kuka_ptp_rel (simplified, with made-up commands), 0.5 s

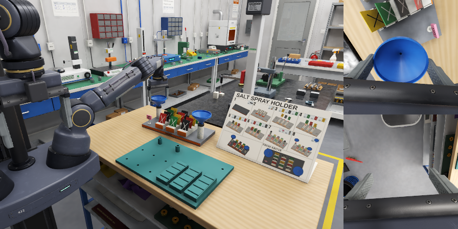R joints -44 19 -3 80 -14 94 41, 376 -30 381, 0 0 -100, 0 100 0, 110. L joints 77 46 -66 48 54 87 34, -44 776 156, 1 1 -100, -42 -91 -1, 100. Torso joints 579. Base. Camera 869 -176 601, -60 70 -39, 76 65 0

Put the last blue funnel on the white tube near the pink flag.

R: PTP_REL {A1 0.03, A2 -0.06, A3 -0.01, A4 0.07, A5 0.00, A6 -0.03, A7 -0.04}
L: PTP_REL {A1 0.14, A2 -1.02, A3 -0.18, A4 -0.76, A5 -0.54, A6 1.31, A7 0.36}
L: GRIP(109.6)
